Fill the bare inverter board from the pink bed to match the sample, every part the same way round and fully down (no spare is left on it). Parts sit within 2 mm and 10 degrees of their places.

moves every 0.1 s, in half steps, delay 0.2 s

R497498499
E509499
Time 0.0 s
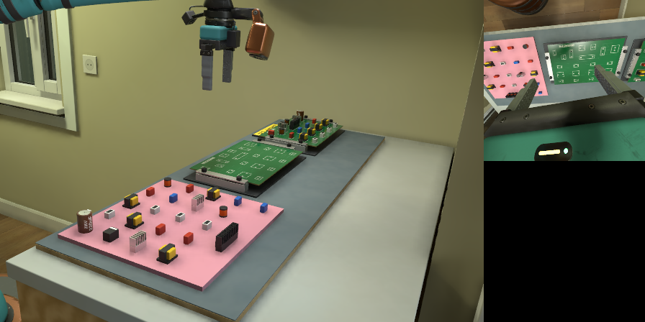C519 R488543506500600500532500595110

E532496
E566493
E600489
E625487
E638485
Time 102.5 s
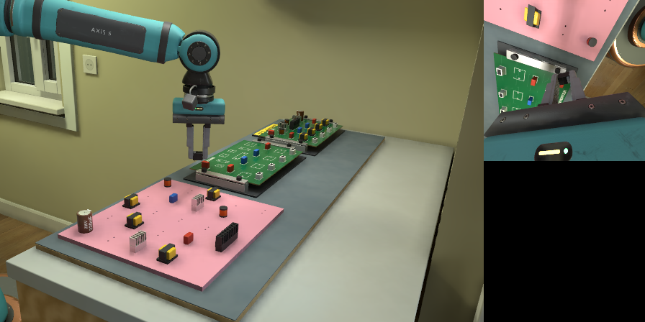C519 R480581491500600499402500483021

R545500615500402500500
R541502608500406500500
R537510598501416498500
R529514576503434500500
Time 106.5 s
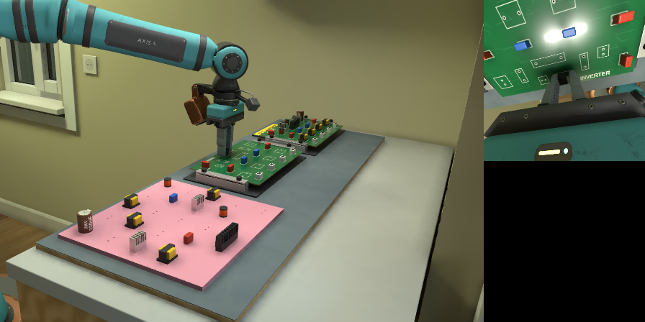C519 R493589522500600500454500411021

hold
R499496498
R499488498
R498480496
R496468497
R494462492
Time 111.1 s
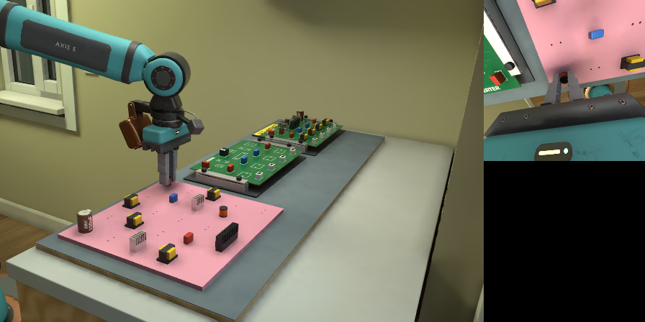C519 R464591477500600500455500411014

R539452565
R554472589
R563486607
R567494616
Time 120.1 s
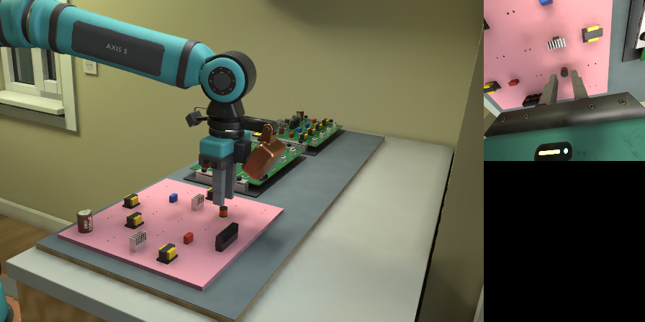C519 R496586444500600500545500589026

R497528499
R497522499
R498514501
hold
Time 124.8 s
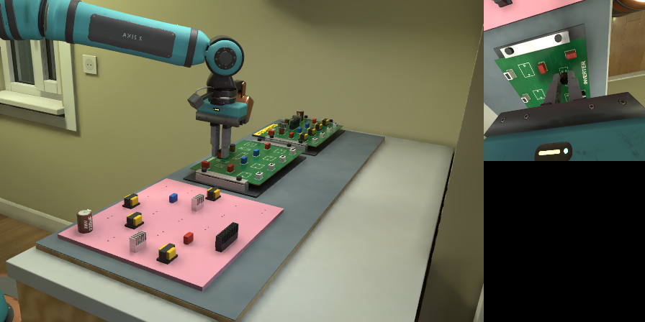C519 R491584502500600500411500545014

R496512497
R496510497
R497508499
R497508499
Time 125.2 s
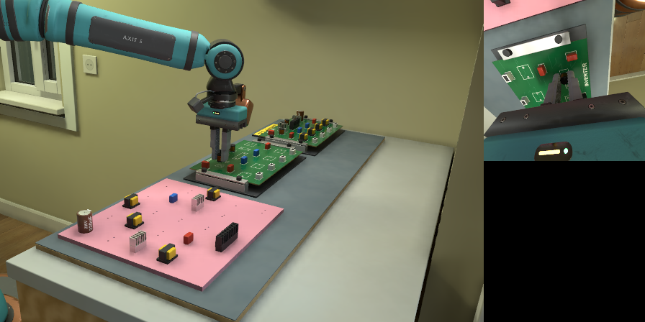C519 R491586502500600500411500545014

R497508499
R497510499
hold
hold
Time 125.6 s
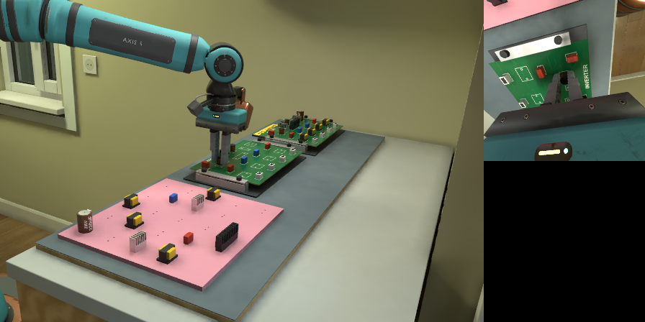C519 R491588502500600500411500545014

hold
R497500499500500500523
hold
hold
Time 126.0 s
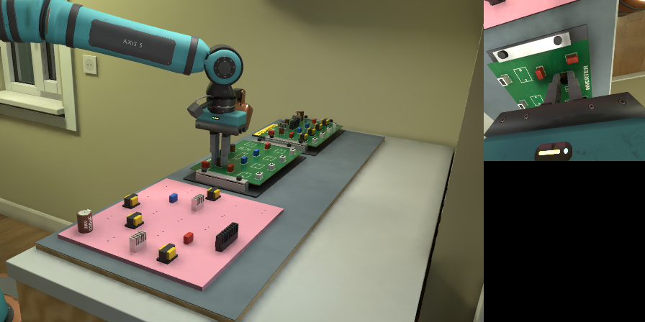C519 R491589502500600500411500545014

hold
R499494498
R499488498
R499478498
R496466497500502500500
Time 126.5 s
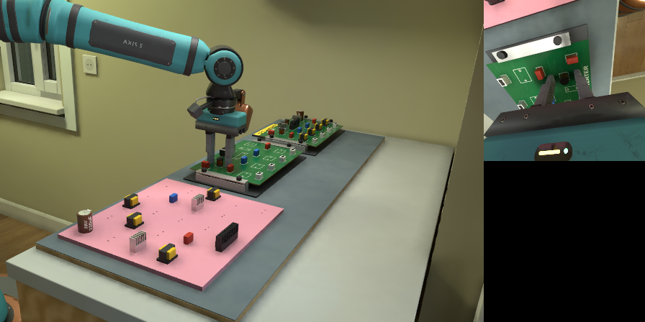C519 R491589502500600500411500545037

R496460493500506500500
R496466479500522500500
R497478463500540500500
R497488445500564500500
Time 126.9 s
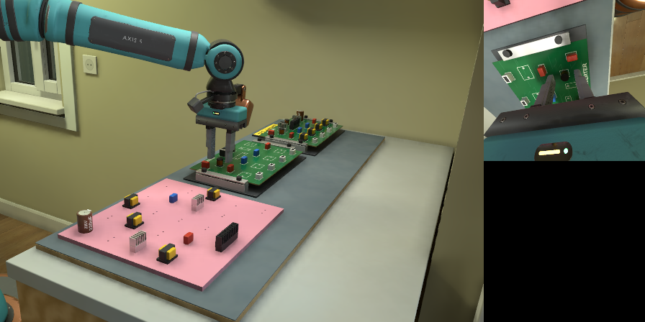C519 R491585502500600500411500546037

R496494429500584500500
R494496419500596500500
R494498412500602500500
R494498411500602500500
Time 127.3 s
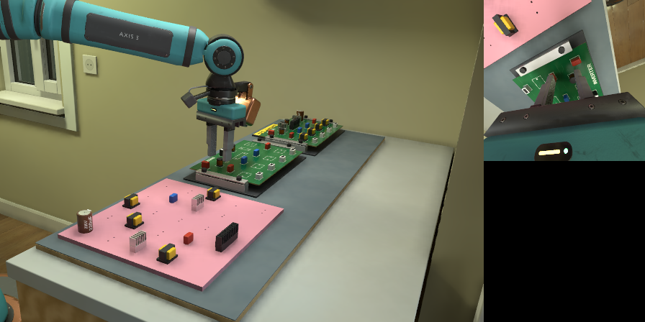C519 R491583495500600500428500569037

R494498411498604499500
R495498412498604499500
R496498412498602500500
R494504419500596500500
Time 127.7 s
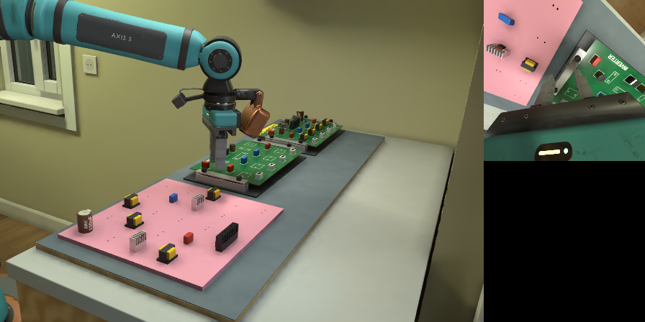C519 R490583481500600501475499597037

R495510428500584500500
R495514446498564500500
R496514466498540501500
R497508482497520499500
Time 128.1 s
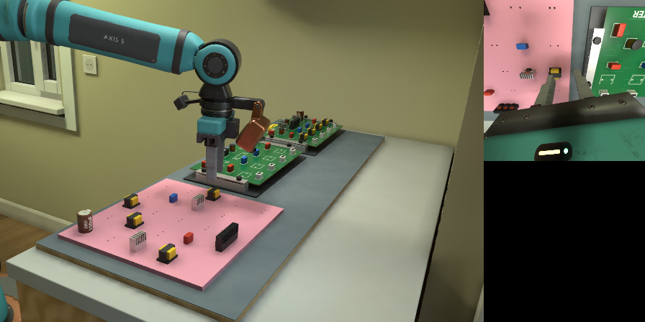C519 R490584468500600501528499596037

hold
hold
R497498499500502500500
hold
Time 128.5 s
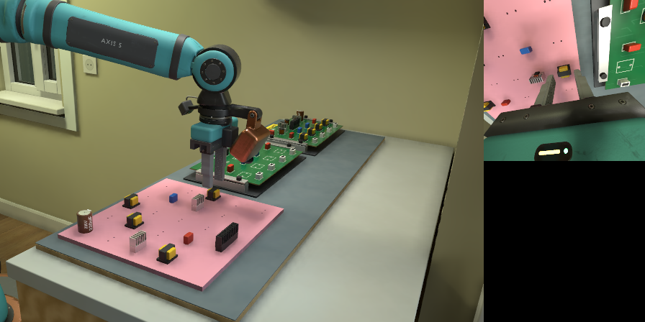C519 R490586464500600500545500589037

hold
R498506501
R498514501
R498524501
R497530499
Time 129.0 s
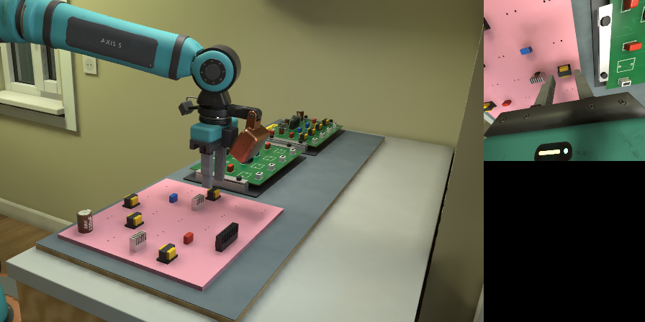C519 R490586464500600500546500589037

R497528499
R497524499
hold
R498506501
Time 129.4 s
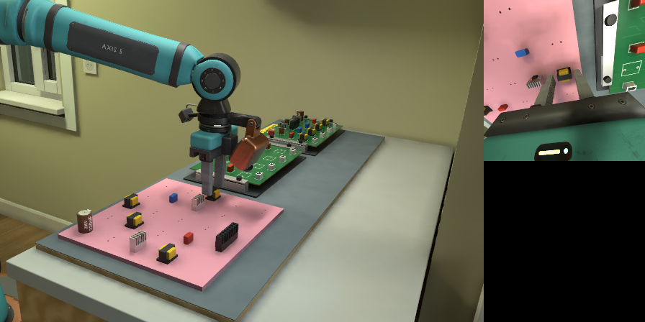C519 R490590464500600500546500589037

hold
hold
hold
R497498499500500500463
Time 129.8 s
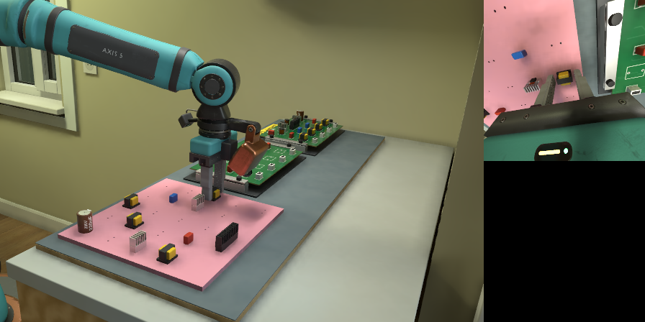C519 R490593464500600500546500589037

hold
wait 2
R500492500
R498482501
R500464504
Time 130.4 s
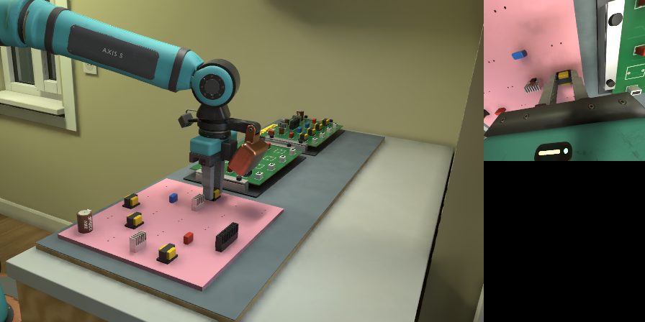C519 R490593464500600500546500589027

R503442510
R514436527
R528446555
R546464585
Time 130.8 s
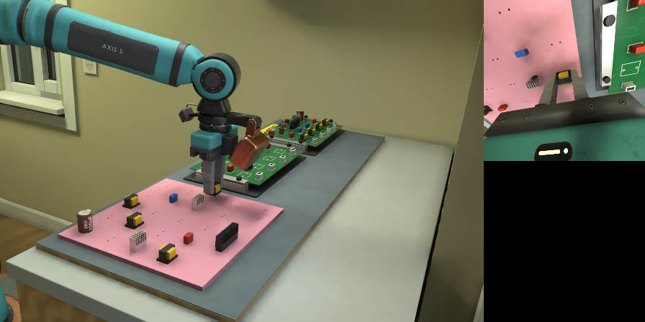C519 R490588464500600500546500589027

R558482609
R567492625
R570496633
R572496636
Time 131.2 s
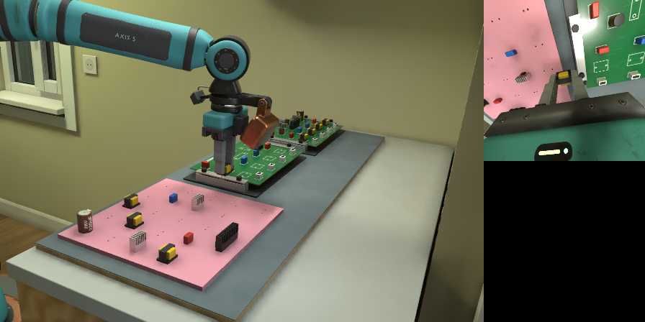C519 R496582475500600499546501589027

R574498635
R574498635
R574498635
R571498634
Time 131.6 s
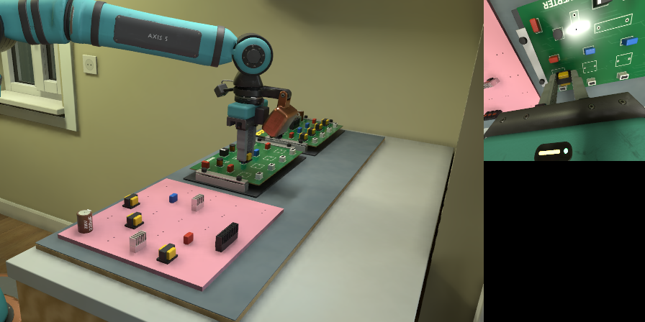C519 R508581496500600499546501589027

R571498634
R568498629
R563500618
R549500596
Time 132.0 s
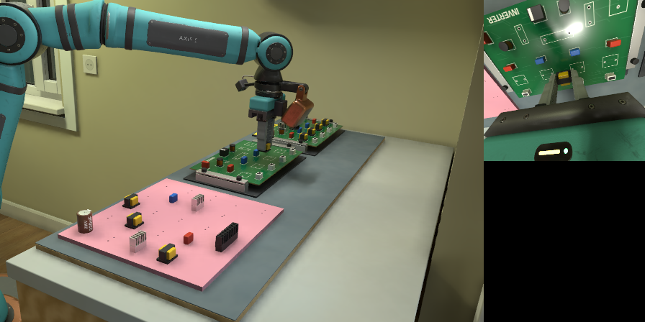C519 R519581517500600499546501589027

R534500566
R519498537
hold
hold
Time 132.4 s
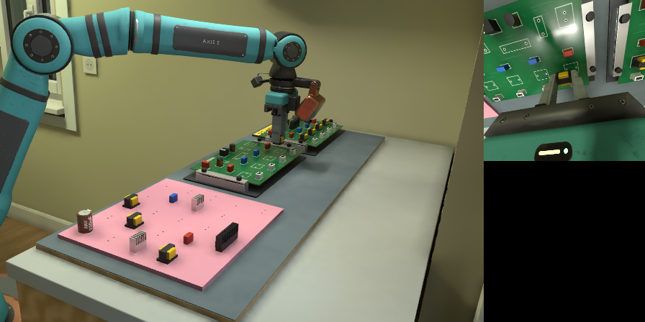C519 R528582534500600499546501589027

hold
hold
hold
hold
hold
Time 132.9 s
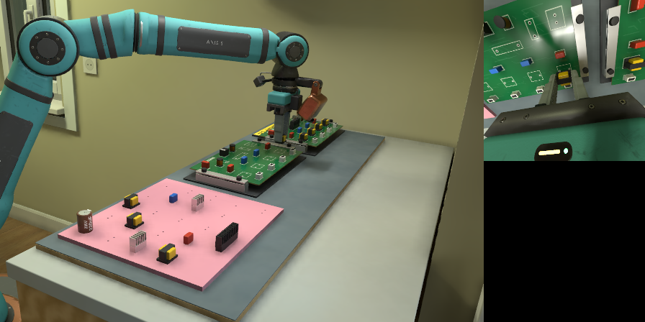C519 R530582536500600500546500589027

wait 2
R497502499
R497508499
R497516499
R497520499
R497518499
R497516499
